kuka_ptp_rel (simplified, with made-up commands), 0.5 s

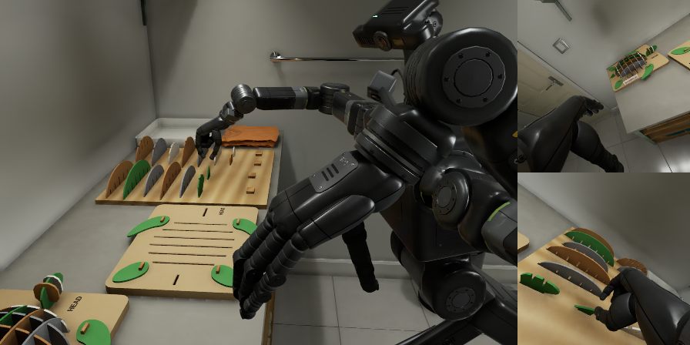R joints 105 89 -92 103 68 -58 36, 497 -514 892, 9 -1 -100, 96 -27 9, 5, tips 15 32 123, 16 61 125, 6 43 72, -10 41 64, -22 40 58. L joints 25 94 30 103 96 -98 16, 376 471 1110, 0 0 -100, -100 0 0, 96, tips 15 12 123, 21 -106 124, 4 -106 125, -13 -107 122, -28 -104 102. Torso joints 185. Base. Camera 454 799 1362, -9 -92 -38, -100 10 -1

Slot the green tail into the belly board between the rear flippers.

R: PTP_REL {A1 -1.50, A2 0.15, A3 -0.79, A4 -0.58, A5 -0.25, A6 2.11, A7 -0.65}
R: GRIP(10.3)
